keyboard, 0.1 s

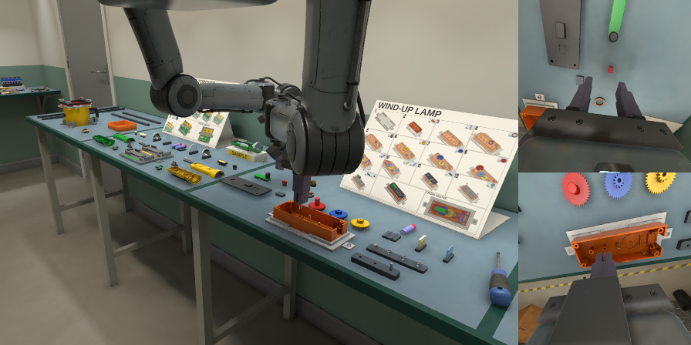R 105 367 844, 0 100 0, 71 0 -71, 4. L 85 365 1101, 0 100 0, 71 0 71, 44. Base. Camera 1245, 0 34 94, 100 0 0

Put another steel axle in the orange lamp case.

R> f4 x4
